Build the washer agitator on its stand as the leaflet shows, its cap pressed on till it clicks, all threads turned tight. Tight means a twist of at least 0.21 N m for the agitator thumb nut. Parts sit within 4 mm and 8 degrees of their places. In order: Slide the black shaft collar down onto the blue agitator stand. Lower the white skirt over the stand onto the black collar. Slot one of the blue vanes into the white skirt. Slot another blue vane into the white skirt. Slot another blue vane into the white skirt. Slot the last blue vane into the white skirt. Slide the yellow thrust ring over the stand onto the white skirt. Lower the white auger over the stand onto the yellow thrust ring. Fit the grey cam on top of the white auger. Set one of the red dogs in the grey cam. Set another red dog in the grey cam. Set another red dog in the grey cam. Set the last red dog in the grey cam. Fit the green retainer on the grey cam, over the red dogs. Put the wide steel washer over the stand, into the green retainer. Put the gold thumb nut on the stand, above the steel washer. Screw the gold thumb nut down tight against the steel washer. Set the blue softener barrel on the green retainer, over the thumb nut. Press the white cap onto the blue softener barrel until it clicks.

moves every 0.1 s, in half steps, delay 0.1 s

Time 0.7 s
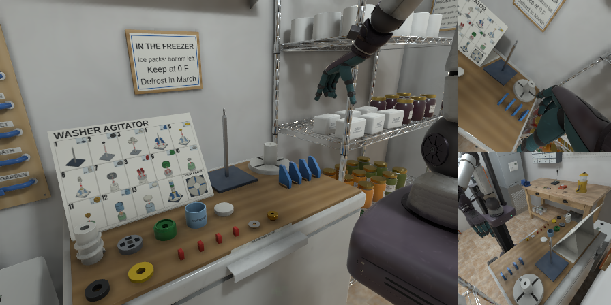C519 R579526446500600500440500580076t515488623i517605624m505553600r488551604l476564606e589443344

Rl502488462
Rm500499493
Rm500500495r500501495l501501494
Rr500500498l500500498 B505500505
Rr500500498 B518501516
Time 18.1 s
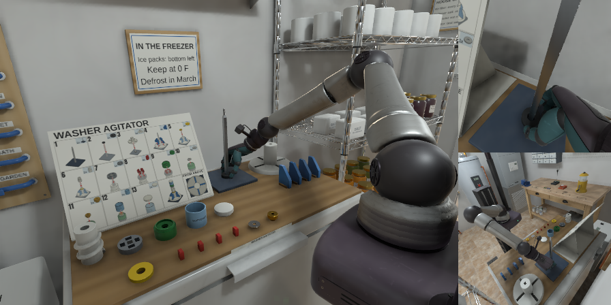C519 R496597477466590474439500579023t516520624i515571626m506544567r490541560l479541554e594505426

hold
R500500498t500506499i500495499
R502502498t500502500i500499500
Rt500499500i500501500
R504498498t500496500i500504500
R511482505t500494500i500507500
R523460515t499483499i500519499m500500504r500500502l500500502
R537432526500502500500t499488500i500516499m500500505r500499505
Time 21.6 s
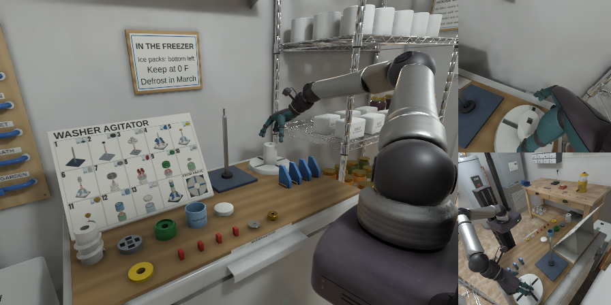C519 R542571507464590477446500584096t515488623i524605624m506606625r491540566l478539560e615507419

R498544496t500511501i500488500m500488500
R498560496t500512500i500493499m500489500
R498562496m500495500
R498544496t500505499i500496500m500495500
Rt500504500i500492500m500495499l501500499
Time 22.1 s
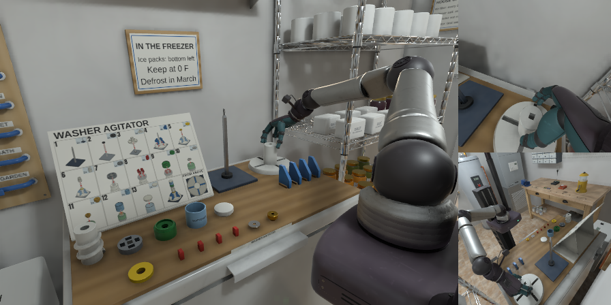C519 R542579507464590477446500584072t515503625i523592625m506589625r491540566l478539560e616511420

R500508498t500502500i500496500m500499500l501500500
Rt500508500i500498500m500497500l500500499
Rt500500499i500502500m500502500l500501500
Rt500499500m500501500
Rl500500501
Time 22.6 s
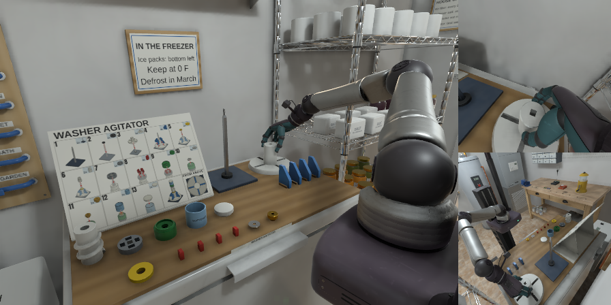C519 R542582507464590477446500584061t515510624i523586625m506586625r491540565l479539559e616512421

hold
Rt500505500i500495500m500495500
Rt500505500
Rm500495500
Rt500504500i500495500m500495500
Rt500504500i500495500m500495500
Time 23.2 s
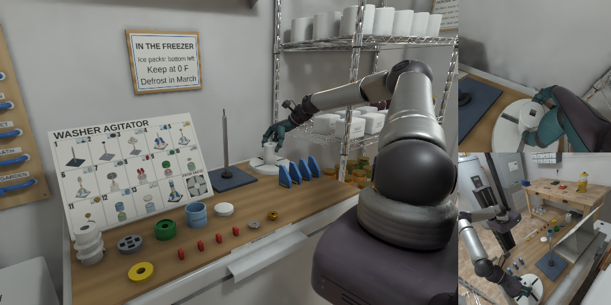C519 R542582507464590477446500584057t515511624i523583625m506583625r491540566l478539560e616512421

Rt500504500i500495500m500495500
Rt500499500i501500500m500499500
Rt501512499i500495500m500495499r500501499l500500499
Rt502525495i499489498m500489497r500500497l501500497
Rt503534492i498484497m500484496
R498492496r500500497
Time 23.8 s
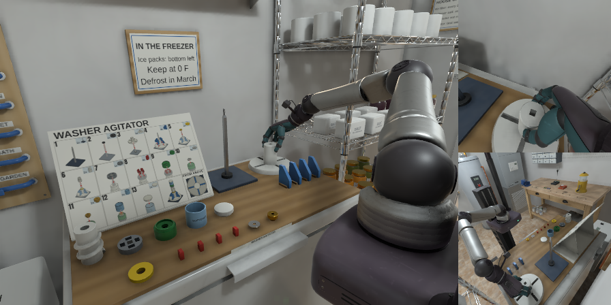C519 R542582507464590477446500584049t515515624i524579625m506579625r491540564l479539558e616512421

R496472496t503533491i498482496m499482495r500500497l501500497
R495442493
R485406488i499482497r499500497
R476376481t503534491r499500497l500500498e483438476
R466360476e477432471
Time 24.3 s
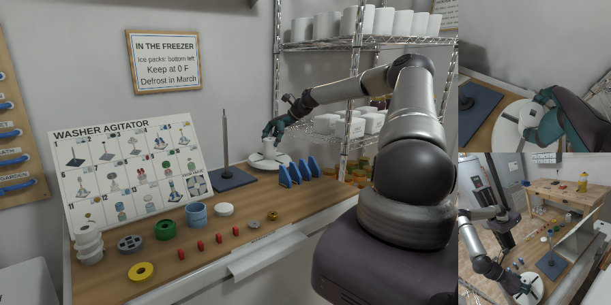C519 R541574506464590477447500585048t515515624i524578625m505578625r490540560l479539555e615509419

R463354474r500501498l500501498e473432469
R461354472e469432468
R461354472e467436470
R461354470r500501499l500501499e465440472
R459354469e461446473
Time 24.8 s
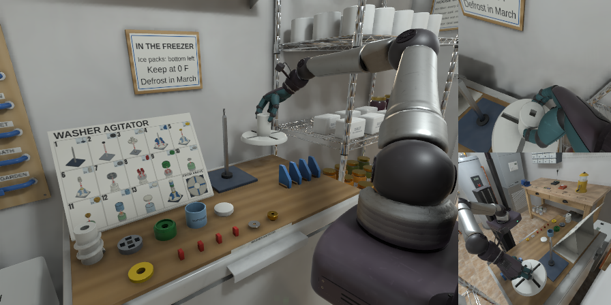C519 R534547502464591478447500585048t514515624i524578625m505578625r490541557l479540553e610495413

R459354469e458450475
R459356469m501483495r499501499l500501499e456456479
R455360467
R450368462
R431394452500500500500
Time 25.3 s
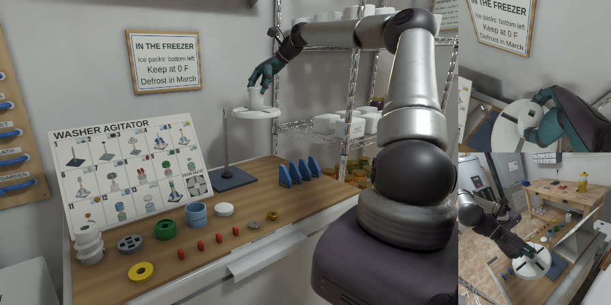C519 R525520496464591477447500585047t514515624i525578625m506577625r490542556l478542551e603485408

R414424440
R399458430t505534491i497482496r500501500
R394482426
R401498431e470474479
R414504440
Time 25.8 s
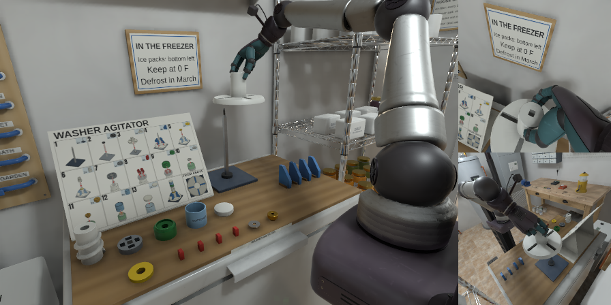C519 R508508485464591477447500585047t514515624i524578625m506577625r490543556l478542551e594478403

R435504453
R452502464
R472498477t506534491
hold
hold
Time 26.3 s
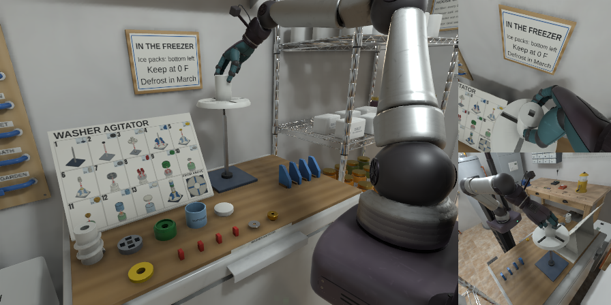C519 R496510477464591477447500585047t515515624i524578625m506577625r490543556l478542551e590475400

hold
R502496498
hold
hold
R502500500500496500500
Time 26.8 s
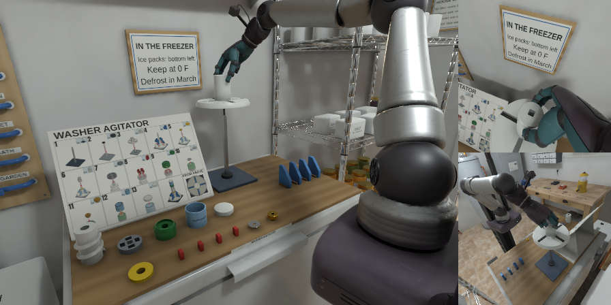C519 R496510477464591477447500585047t516515624i524578625m506576625r490543556l478542551e590474400

R504504500502494500500
R504506500502492498500
R506508501502492498500
R504508500502490498500
R504512500502492500500t502534491m500485496
